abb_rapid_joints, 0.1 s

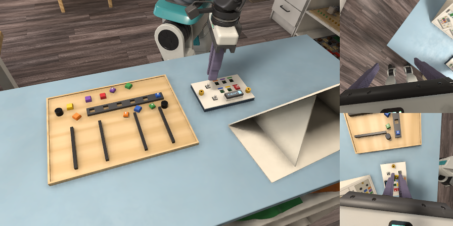R joints 115 0 121 127 86 51 34, 238 -475 88, -1 0 -100, -46 89 0, 14. L joints 99 12 -87 88 99 -95 77, 441 0 234, 0 0 -100, 0 -100 0, 128. Torso joints 390. Base. Camera 342 -1037 552, -25 60 -76, 91 41 3
T_ROB_R: MoveAbsJ [114.6,0.2,121.1,127.0,86.0,50.9,33.9], vmax, fine, tool0;
T_ROB_R: g_MoveTo 14.4;
T_ROB_L: MoveAbsJ [98.9,11.9,-86.9,88.1,98.5,-95.2,76.9], vmax, fine, tool0;
T_ROB_L: g_MoveTo 128.0;
Set_torso [390.1];
Set_base [0.0,0.0,0.0];

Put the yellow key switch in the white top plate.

T_ROB_R: MoveAbsJ [114.7,-5.1,124.3,125.3,85.6,50.7,31.7], vmax, fine, tool0;
T_ROB_R: g_MoveTo 8.0;
T_ROB_L: MoveAbsJ [98.8,12.0,-86.9,88.2,98.5,-95.1,76.9], vmax, fine, tool0;
Set_base [0.0,-0.1,0.0];
